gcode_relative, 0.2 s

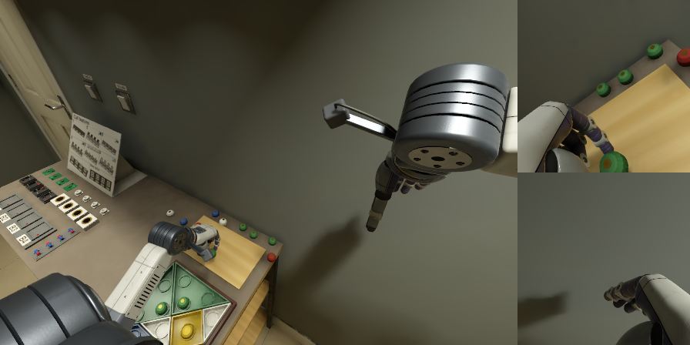R 469 5 467, 0 0 -100, 100 -9 0, 96, tips 15 -12 123, 21 106 124, 4 106 125, -13 107 122, -28 104 102. L 407 402 79, 1 0 -100, -100 -5 -1, 12, tips 13 -28 124, 21 -66 125, 6 -44 68, -10 -40 60, -21 -39 54. Base. Camera 124 45 751, 67 40 -62, 51 -86 0

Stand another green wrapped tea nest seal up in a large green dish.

T2 G91 G1 X-37.4 Y20.0 Z0.7 A-0.2 B0.3 C1.7 S0.0
T2 M100 (thumb) 1.2 4.7 1.9
T2 M100 (index) -0.5 -3.0 1.2
T2 M100 (middle) 0.0 0.0 -1.9
T2 M100 (ring) 0.1 -0.9 -1.7
T2 M100 (little) -0.4 -1.0 -1.2
